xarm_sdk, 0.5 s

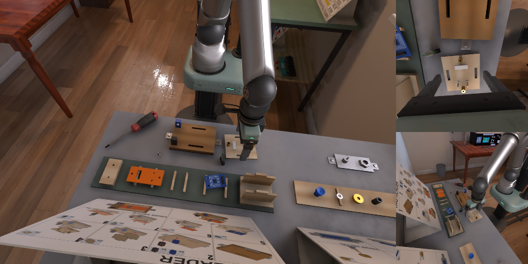R 474 156 788, 0 0 -100, -99 -12 0, 102. Camera 874 52 1359, -59 -6 -80, -14 99 3
arm.set_servo_cartesian([473.6, 155.7, 788.2, -179.9, 0.0, -83.2])
arm.set_gripper_position(788)

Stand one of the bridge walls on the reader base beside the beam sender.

arm.set_servo_cartesian([513.4, 169.7, 849.5, -179.8, 0.1, -85.1])
arm.set_gripper_position(479)
